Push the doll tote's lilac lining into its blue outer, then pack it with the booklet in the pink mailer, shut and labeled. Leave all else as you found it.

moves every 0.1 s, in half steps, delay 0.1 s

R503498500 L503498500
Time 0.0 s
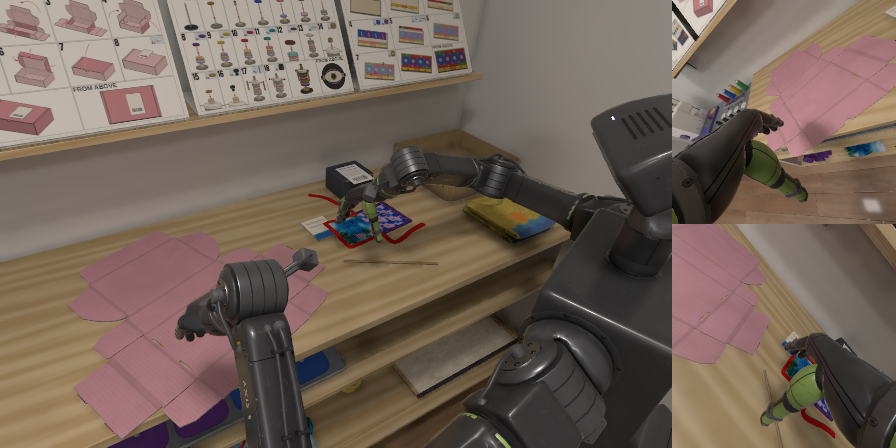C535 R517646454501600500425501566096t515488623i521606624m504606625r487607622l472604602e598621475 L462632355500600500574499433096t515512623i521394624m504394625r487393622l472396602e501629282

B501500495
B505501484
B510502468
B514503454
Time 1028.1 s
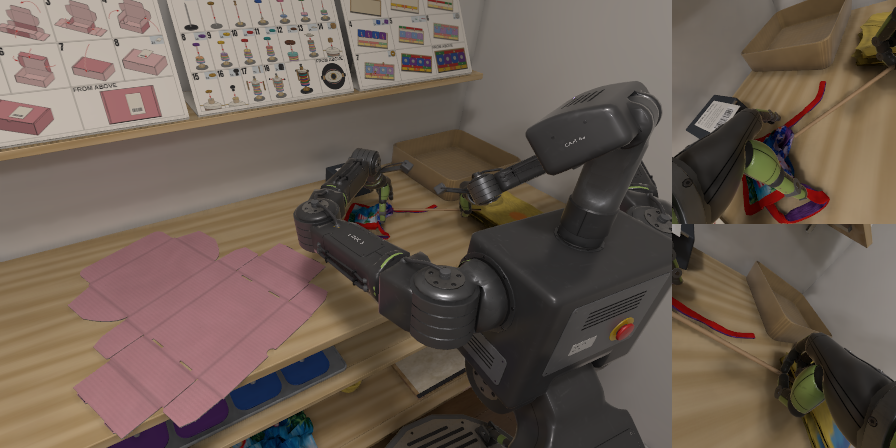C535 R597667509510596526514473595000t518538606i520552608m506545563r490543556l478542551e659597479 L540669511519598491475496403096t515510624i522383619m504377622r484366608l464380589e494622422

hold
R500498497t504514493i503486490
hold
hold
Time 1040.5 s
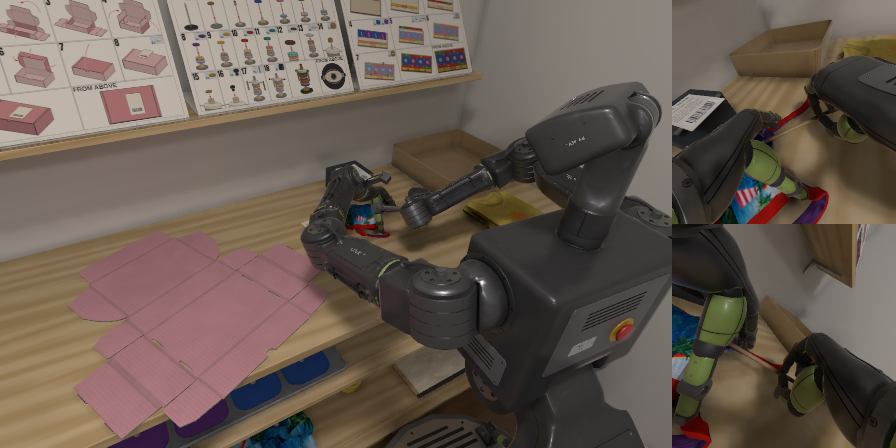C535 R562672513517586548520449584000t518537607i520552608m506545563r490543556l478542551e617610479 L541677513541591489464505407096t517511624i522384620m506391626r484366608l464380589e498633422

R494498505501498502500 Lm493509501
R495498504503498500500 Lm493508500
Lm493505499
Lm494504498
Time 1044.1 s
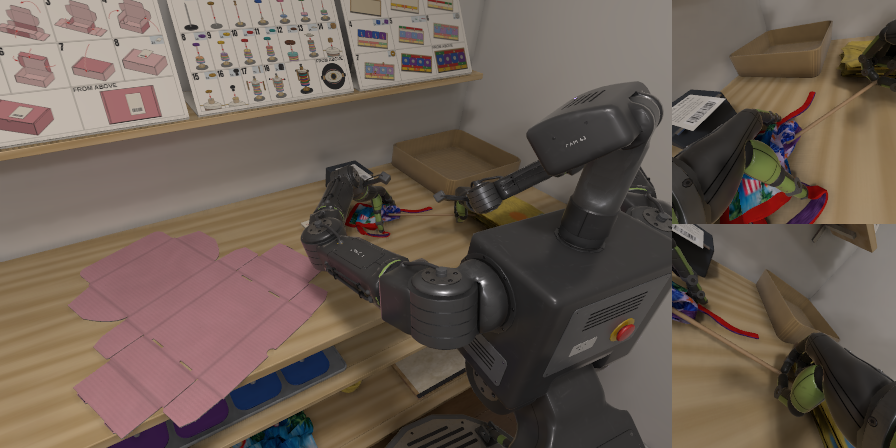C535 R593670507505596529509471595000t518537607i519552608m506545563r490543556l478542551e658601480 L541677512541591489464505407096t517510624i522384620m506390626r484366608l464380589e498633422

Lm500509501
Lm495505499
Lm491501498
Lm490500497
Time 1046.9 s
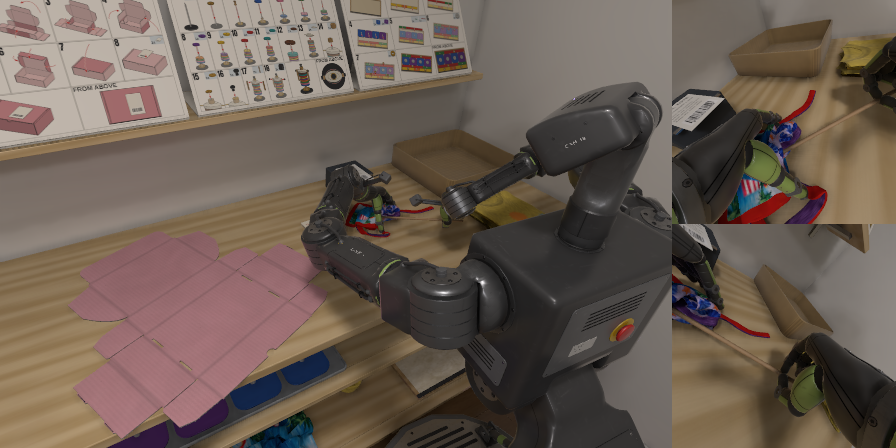C535 R582671501512595528521470593000t518537607i519552608m506545563r490543556l478542551e640603482 L542678512540591488464504407096t516510624i523384620m510392626r484366608l464380589e498633422

R484498506503502500500 Lm490498497
R484498506503502500500 Lm490499497
R485500504502502499500 Lm490500498
R487500503502502499500 Lm493502501
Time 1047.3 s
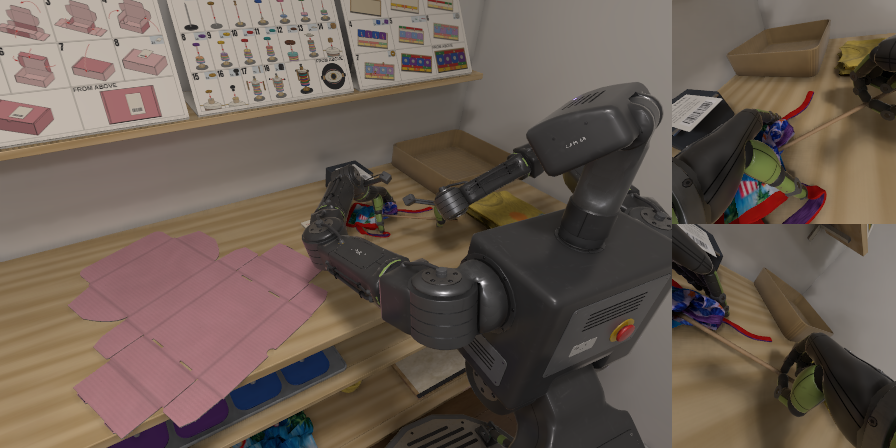C535 R579671502512595530523468592000t518537607i519552608m506545563r490543556l478542551e636604482 L542678512540591487463504407096t516510624i522384620m501388622r484366608l464380589e498633423

R491498502503502500500 Lm497506505
Lm502507505
Lm506507505
R500500500 Lm508508505
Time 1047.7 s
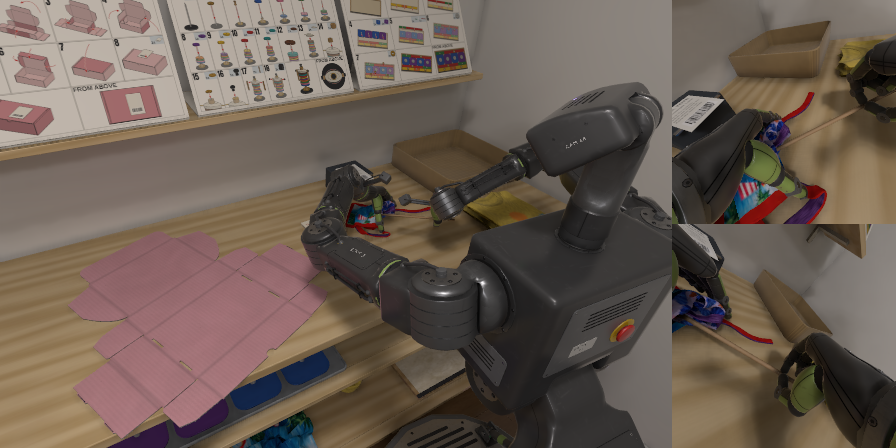C535 R577671503513594531523467592000t518537607i519552608m506545563r490543556l478542551e634605482 L541677512541591489463505407096t516510624i522384620m502389625r484366608l464380589e498633422

Lm508509504
Lm504510502
Lm498507500
Lm492502498
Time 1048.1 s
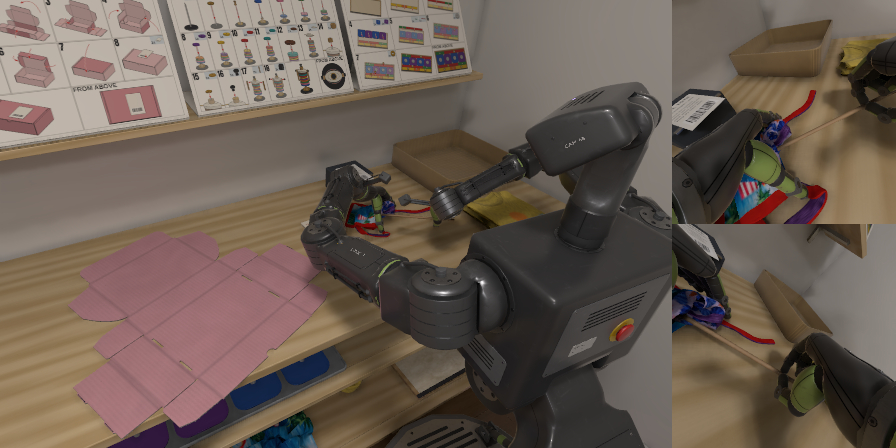C535 R577671503513594530523467592000t518537607i519552608m506545563r490543556l478542551e634605482 L541678512540591488464504407096t517510624i523384620m510392627r484366608l464380589e498633422

Lm490499497
Lm490498496
Lm490499497
Lm491501500
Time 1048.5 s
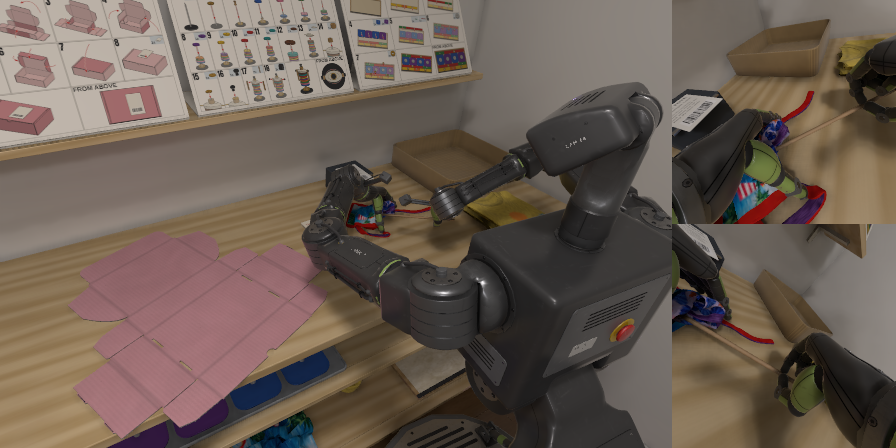C535 R577671503513594531523467592000t518537607i519552608m506545563r490543556l478542551e634605482 L542678512540591487463503407096t516510624i522384620m502388622r484366608l464380589e499633423

Ri504484486 Lm494504504
Lm499507505
Lm503507505
R497500503502500499500 Lm506507505
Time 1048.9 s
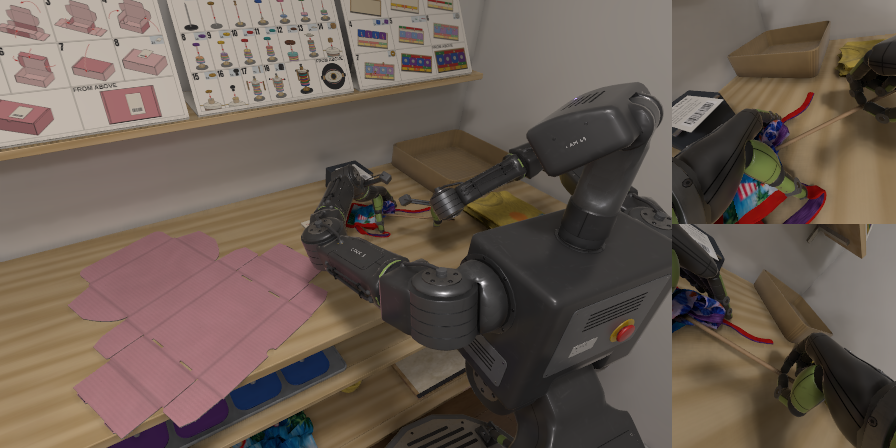C535 R577671503513594531523467592000t518537607i519552608m506545563r490543556l478542551e634605482 L542677512541591489463505407096t516510624i522384620m502389625r484366608l464380589e498633422

R495500504 Lm507508505
R492500506504500499500 Lm506509503
R491500508504500499500 Lm502509501
R488500507504500499500e479498497 Lm496503498
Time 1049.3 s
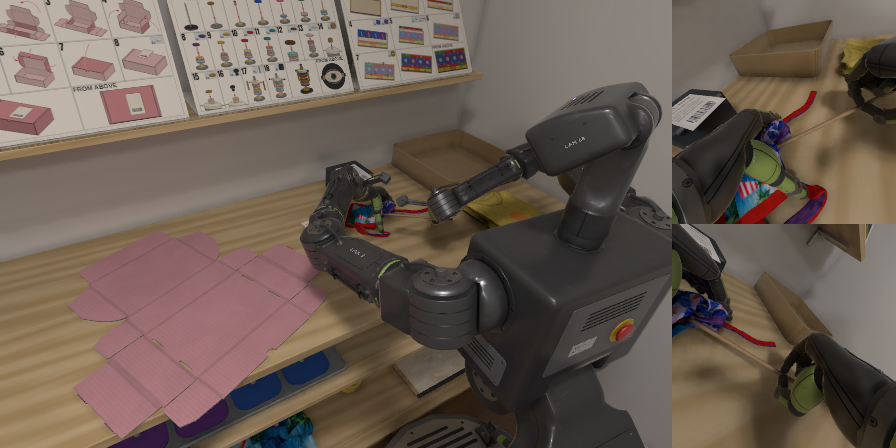C535 R575671504514593533523465591000t518537607i519552608m506545563r490543556l478542551e631605481 L541677512541591489464504407096t516510624i523384620m510392627r484366608l464380589e498633422

R488500507507500499500 Lm491498497
R488500507507500499500 Lm489496496
R489500509506502500500 Lm490498496
R488500510506500500500 Lm490501498
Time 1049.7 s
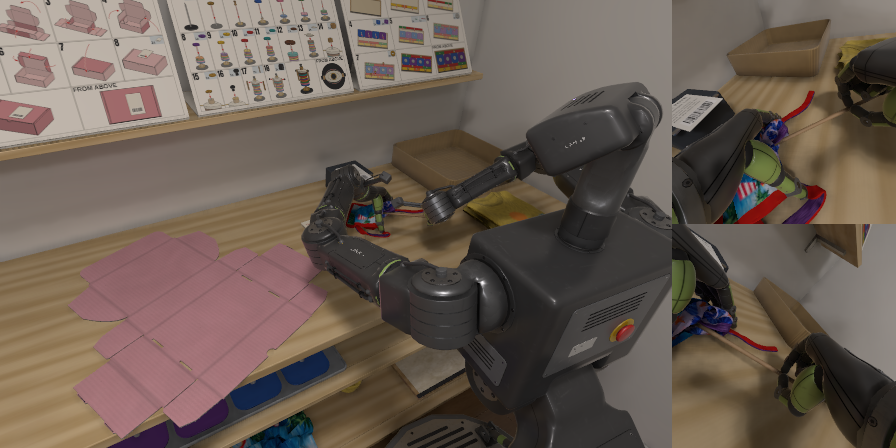C535 R573672506514592537523461589000t518537607i519552608m506545563r490543556l478542551e628605481 L542678512540591487463504407096t516510624i522384620m503388623r484366608l464380589e498633422

R486500509506500498500 Lm494504502
R486500509506500498500 Lm499507505
R486500509506500500500 Lm503507506
R486502509506500500500 Lm507507505
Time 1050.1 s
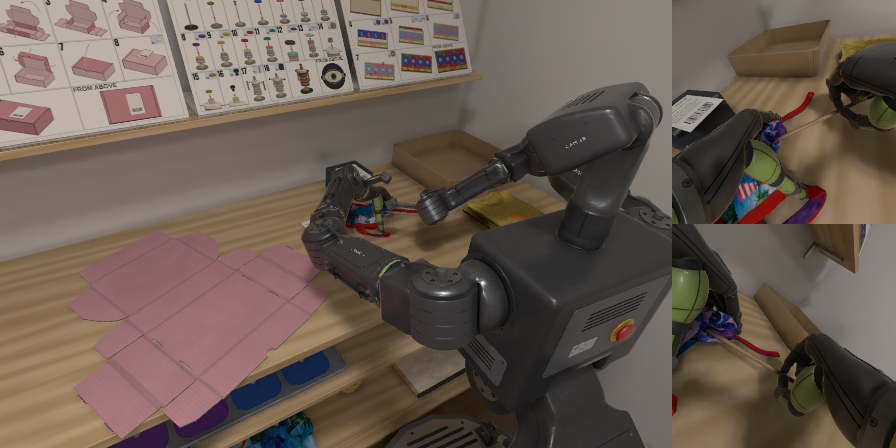C535 R570672508515590540523457587000t518537607i519552608m506545563r490543556l478542551e625606480 L542677512540591488463504407096t516510624i522384620m500388623r484366608l464380589e498633422

R488502507504500499500 Lm509508505
R488502507504502499500 Lm508511504
R491500508506502500500 Lm503511502
R494500505 Lm496508500
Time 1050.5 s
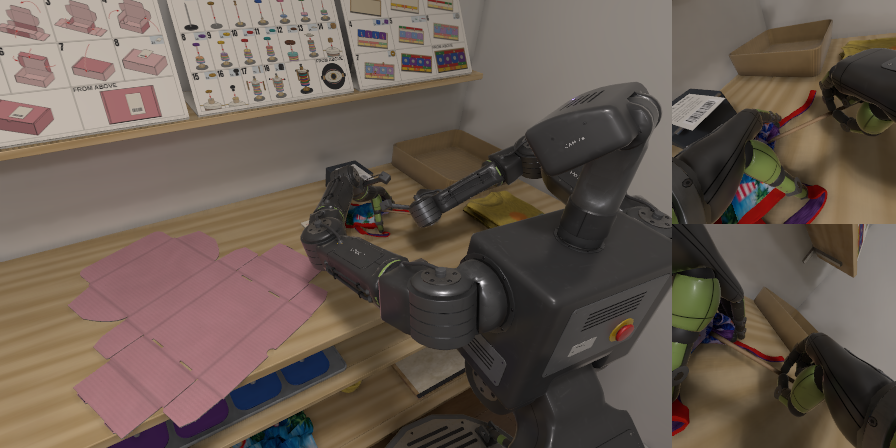C535 R567673511516589543523454586000t518537607i519552608m506545563r490543556l478542551e622608480 L541678512540591488464504407096t517510624i523384620m511391627r484366608l464380589e498633422

Lm490502499
Lm490499497
Lm490498497
Lm490499497
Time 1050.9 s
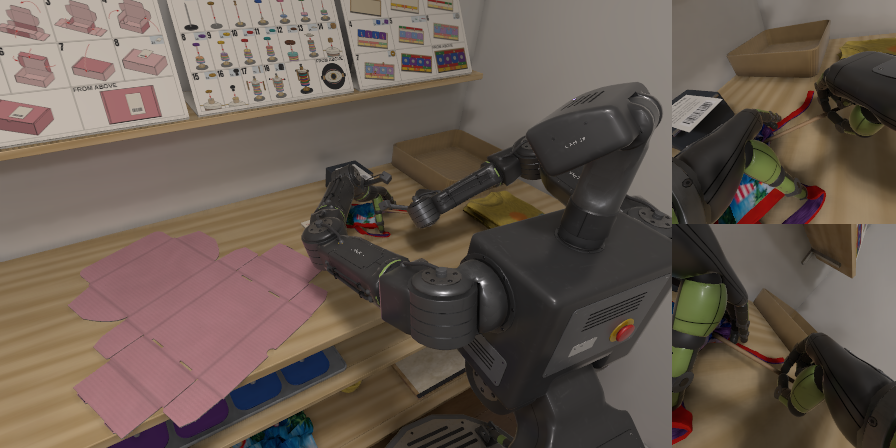C535 R567673511516588544524453585000t518537607i519552608m506545563r490543556l478542551e621608480 L542678512540591488463504407096t516510624i522384620m504389623r484366608l464380589e498633422

Lm491500499
R500498500 Lm494502502
Lm498507505
Lm502507505
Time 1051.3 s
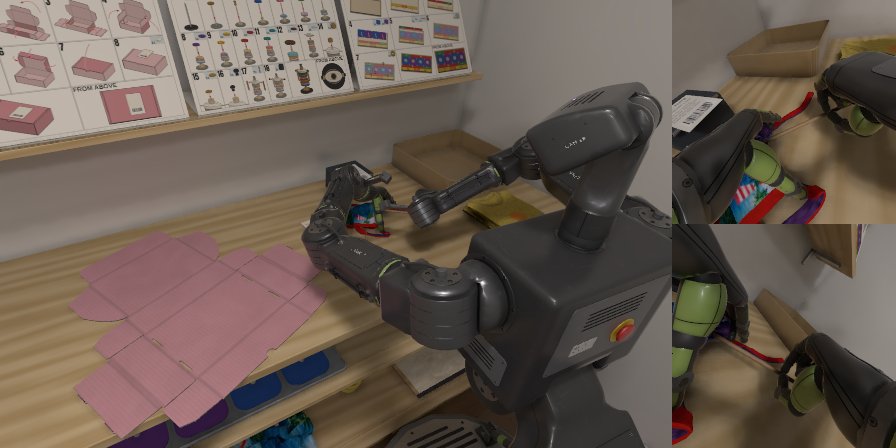C535 R567673511516588544524453585000t518537607i519552608m506545563r490543556l478542551e621608480 L542677512540591488463504407096t516510624i522384620m500388623r484366608l464380589e498633423

Lm505507505
Lm507508505
Lm507509504
Lm504509501
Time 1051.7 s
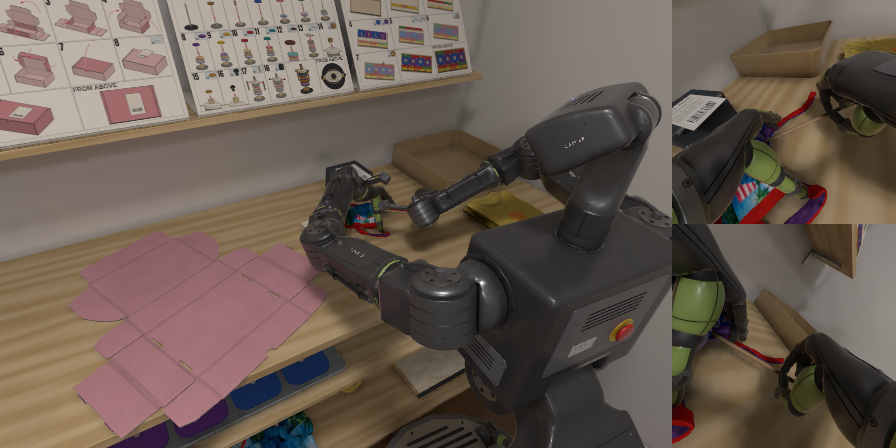C535 R566673511516588544523453585000t518537607i519552608m506545563r490543556l478542551e621608480 L541677512541591489464505407096t517510624i522384620m507390627r484366608l464380589e498633422

Lm498504499
Lm492498497
Lm490496496
Lm490497496
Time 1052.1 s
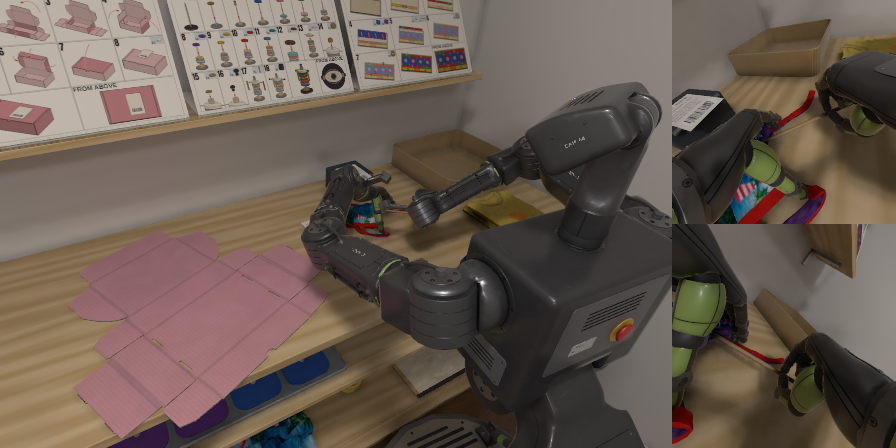C535 R566673511516588544524453585000t518537607i519552608m506545563r490543556l478542551e621608480 L542678512540591488463504407096t516510624i522384620m507390625r484366608l464380589e498633422

Lm489499497
Lm492503500
R500498500 Lm496506504
R497498500502500499500 Lm501507505
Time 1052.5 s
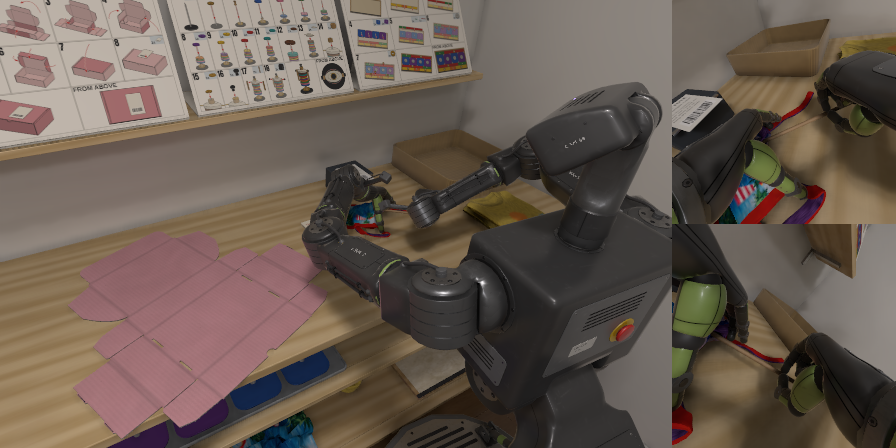C535 R567673511516588544524453585000t518537607i519552608m506545563r490543556l478542551e621608480 L542677512540591487463504407096t516510624i522384620m499387621r484366608l464380589e499633423

R494498502t498511495i504484485 Lm506507505
R493500504 Lm509507505
R493500504 Lm510508505
R493498504503500500500 Lm506510504
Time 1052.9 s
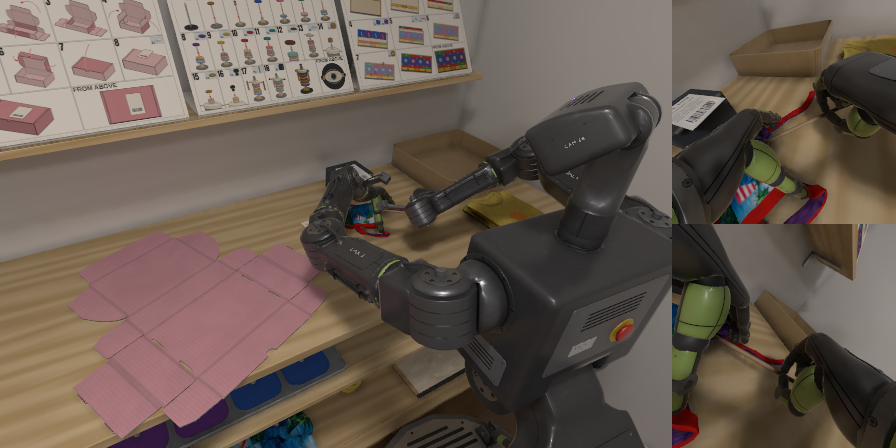C535 R565673512516588545523452585000t518537607i519552608m506545563r490543556l478542551e619609479 L541678512540591488464504407096t517510624i522384620m509389627r484366608l464380589e498633422

R490498503 Lm500510502
R490498503 Lm493506500
R490498503502498499500 Lm490501498
R491498505 Lm489498497
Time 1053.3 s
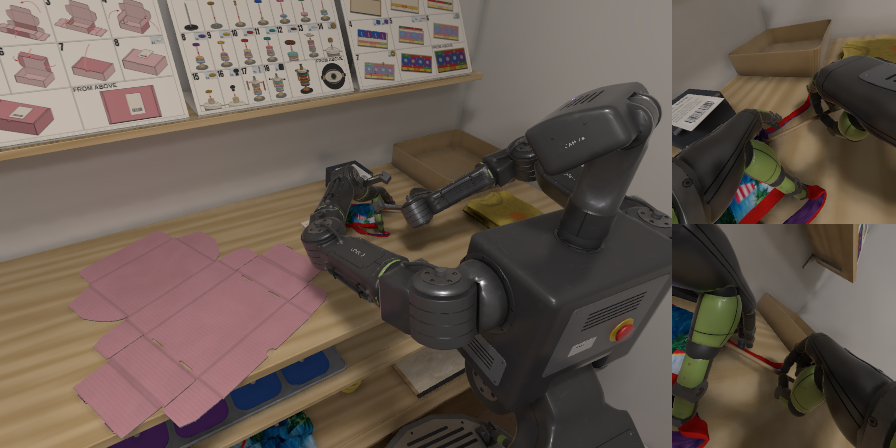C535 R563673513516587546522451584000t517537607i519552608m506545563r490543556l478542551e617609478 L542677512540591488463504407096t516510624i522384620m508390626r484366608l464380589e498633422

R491500505 Lm489498496
R490500503e486500496 Lm490501497
R490500503503500500500e485494494 Lm493504500
R494498502e489498496 Lm498507504
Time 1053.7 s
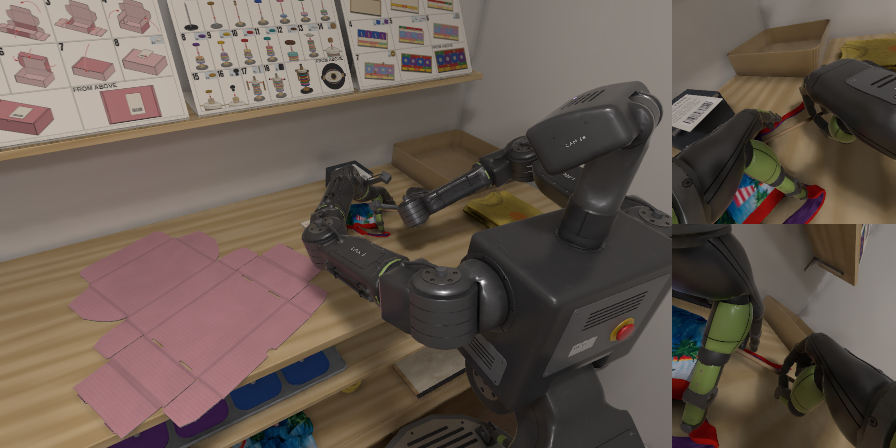C535 R560673514517587547522450584000t517537607i519552608m506545563r490543556l478542551e614609478 L542678512540591487463504407096t516510624i522384620m499388621r484366608l464380589e499633423

Re500502500 Lm503507506
Lm507507505
Lm509508505
R500500500 Lm508510504
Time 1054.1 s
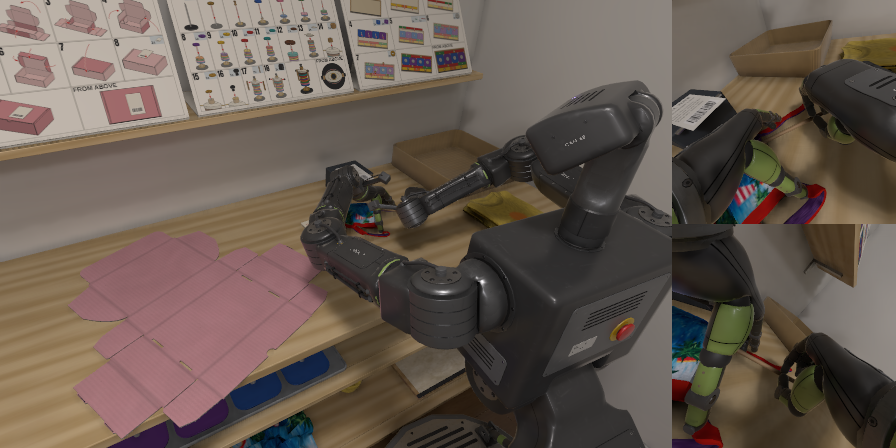C535 R560673514517586548522450584000t517537607i519552608m506545563r490543556l478542551e614609478 L541677512541591489464505407096t517510624i522384620m507389626r484366608l464380589e498633422

Lm504510503
Lm497509501
Lm491505499
Lm490500498
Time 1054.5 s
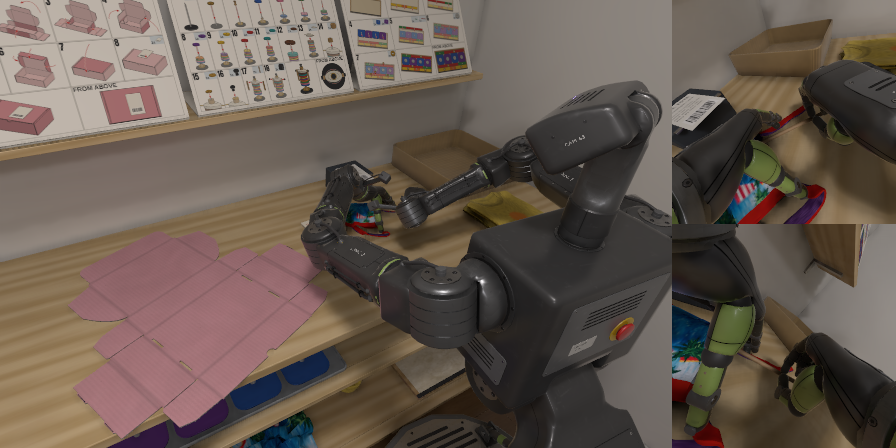C535 R560673515517586548522450584000t517537607i519552608m506545563r490543556l478542551e614609478 L542677512540591488463504407096t516510624i523384620m508392626r484366608l464380589e498633422

Lm490499497
Lm490499497
Lm490500498
Lm493502501
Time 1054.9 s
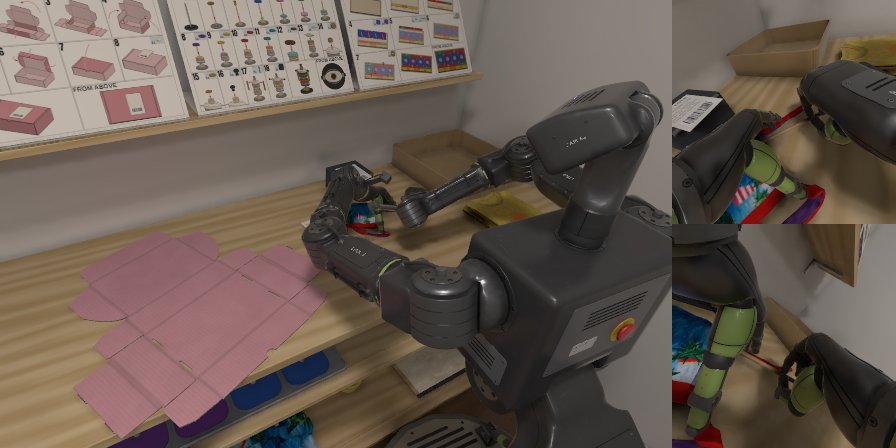C535 R560673514517586548522450584000t517537607i519552608m506545563r490543556l478542551e614609478 L542677512540591487463504407096t516510624i522384620m500389622r484366608l464380589e499633423

Lm498505504
Lm503507505
Lm506507505
R498498501 Lm508508505
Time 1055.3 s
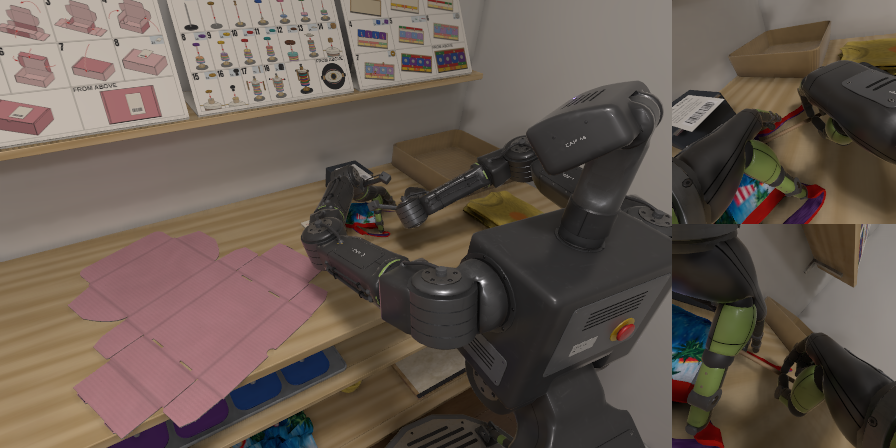C535 R560673514517586548522450584000t517537607i519552608m506545563r490543556l478542551e614609478 L541677512541591489464505407096t517510624i522384620m503389625r484366608l464380589e498633422

R497498503502500499500 Lm508509504
R496498501 Lm504509502
R496498501 Lm497507500
Lm491502498
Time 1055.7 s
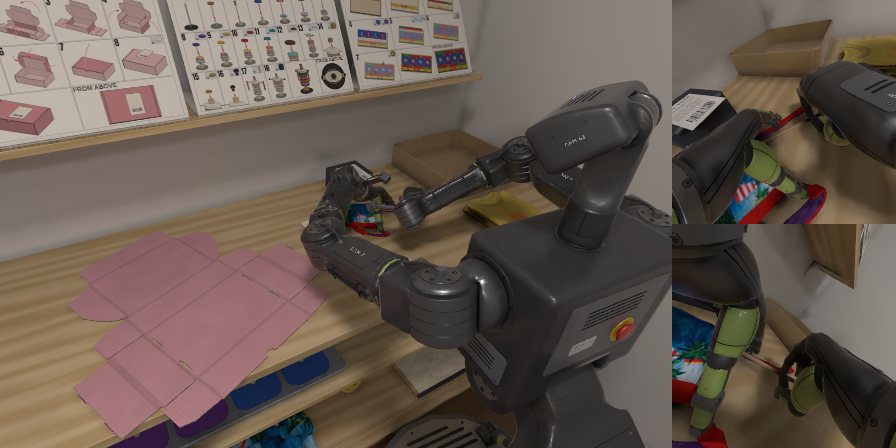C535 R559673515517586548522449583000t517537607i519552608m506545563r490543556l478542551e613609477 L541678512540591488464504407096t517510624i523384620m510392627r484366608l464380589e498633422

R507498496 Lm490499497
R521496490 Lm490498496
R531494487498500501500 Lm490499497
R537494482497500503500 Lm491501500
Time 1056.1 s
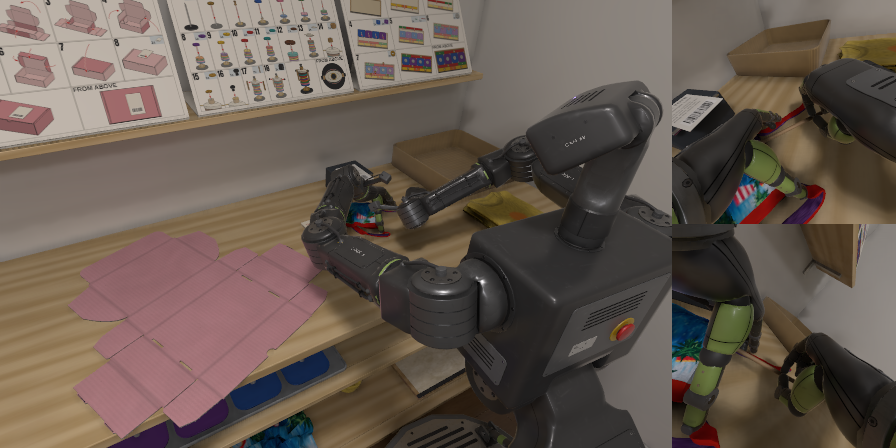C535 R561672514517586548522449583000t517537607i519552608m506545563r490543556l478542551e615609478 L542678512540591487463504407096t516510624i522384620m502389622r484366608l464380589e499633422

R543494482494500502500 Lm495503504
R544494484491498502500 Lm500507505
R547494487490494503500e556482510 Lm504507505
R548496491487490503500e562478508 Lm507508505
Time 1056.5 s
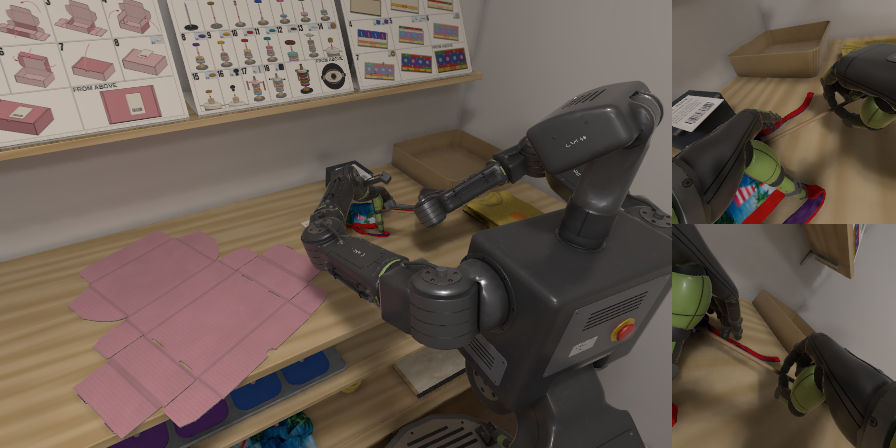C535 R570671510514589544521454586000t517537607i519552608m506545563r490543556l478542551e624607480 L542677512541591489463505407096t516510624i522384620m501389624r484366608l464380589e498633422

R546498495485486504500e573478506 Lm508508505
R544498500484482506500e578482502 Lm506508503
R537496503485484504500 Lm501508501
R524498503488488502500 Lm494502498
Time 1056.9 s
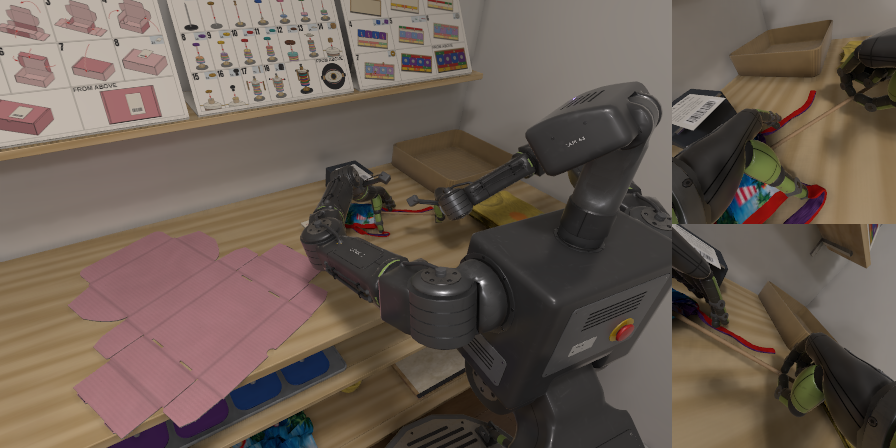C535 R580671509507593535513464593000t517537607i519552608m506545563r490543556l478542551e639602482 L541677512540591489464504407096t516510624i523384620m510391627r484366608l464380589e498633422

R513498503493492501500 Lm489497497
Lm489495495
Lm489497496
Lm491501498
